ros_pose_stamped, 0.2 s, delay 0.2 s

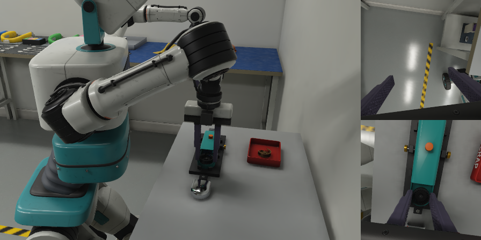R 367 -41 863, 1 1 -100, 96 -27 0, 40. L 386 454 941, 0 0 -100, 0 -100 0, 128. Base. Camera 224 -868 1373, 7 90 -43, 100 -7 1
right_pose: {position: {x: 0.3666, y: -0.0409, z: 0.8629}, orientation: {x: -0.797, y: -0.604, z: -0.005, w: 0.001}}
right_gripper: {position: 0.0400}
left_pose: {position: {x: 0.3859, y: 0.4543, z: 0.9412}, orientation: {x: -1.000, y: -0.001, z: -0.002, w: 0.000}}
left_gripper: {position: 0.1280}
base: {forward: 0.0000, left: 0.0000, turn_left: 0.000}

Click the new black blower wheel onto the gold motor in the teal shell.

right_pose: {position: {x: 0.3665, y: -0.0428, z: 0.8540}, orientation: {x: -0.797, y: -0.604, z: 0.001, w: 0.001}}
right_gripper: {position: 0.0278}
left_pose: {position: {x: 0.3873, y: 0.4542, z: 0.9401}, orientation: {x: -1.000, y: -0.001, z: 0.000, w: 0.000}}
base: {forward: -0.0001, left: 0.0000, turn_left: 0.000}
